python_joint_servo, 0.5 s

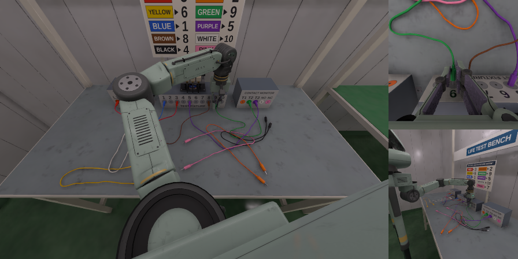R joints -13 101 88 88 -101 -92 -59, 697 -299 66, 0 0 -100, 30 95 0, 11. Torso joints 604. Base. Head -18 52. Camera 228 -23 527, 59 -19 -79, -31 -95 0
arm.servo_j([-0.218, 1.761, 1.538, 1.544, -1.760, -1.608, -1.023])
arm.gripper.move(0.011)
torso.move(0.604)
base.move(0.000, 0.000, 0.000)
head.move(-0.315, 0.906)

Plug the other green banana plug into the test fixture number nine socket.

arm.servo_j([-0.196, 1.755, 1.542, 1.492, -1.748, -1.611, -0.990])
arm.gripper.move(0.000)
